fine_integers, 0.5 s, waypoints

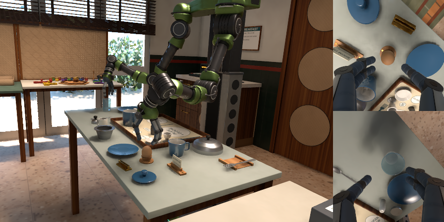R 486 -508 132, 0 1 -100, -68 -73 0, 75, tips 0 -47 145, 12 46 147, -12 46 147. L 610 382 97, 0 0 -100, 50 -86 0, 56, tips 0 37 145, 12 -36 146, -12 -36 146. Base. Camera 1059 1275 448, -50 -84 -23, -86 50 5
48604,-50809,13188,-29181,11507,52,7536,0,-4683,14539,1151,4574,14694,-1152,4551,14688,61020,38207,9710,-30320,-8190,60,5644,0,3723,14502,1152,-3638,14646,-1151,-3626,14648,0,0,0

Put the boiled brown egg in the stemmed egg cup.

48788,-52952,11935,-29086,11953,105,7623,0,-4748,14535,1151,4609,14694,-1152,4586,14688,61014,38219,9708,-30330,-8193,65,5689,0,3749,14504,1152,-3686,14661,-1151,-3674,14663,5,7,1
